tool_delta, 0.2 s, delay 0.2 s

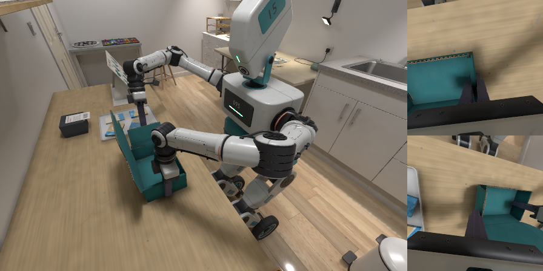R -264 480 661, 7 94 -33, 42 -33 -85, 0. L -136 585 414, -8 100 -4, 45 0 -89, 9. Base. Camera 1404, 0 61 79, 100 0 0

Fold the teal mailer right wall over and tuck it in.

R501518514498499500557 L500500500500500500497 B500500500
